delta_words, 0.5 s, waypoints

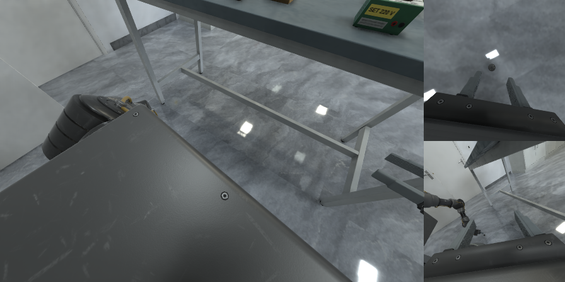R 407 312 111, -54 26 80, 84 20 51, 85. L -223 905 307, -7 94 33, 97 0 23, 56. Head 42 60. Camera 1006, 0 87 50, 100 0 0

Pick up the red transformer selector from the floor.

R right 0 L left 12 down 72 away 23
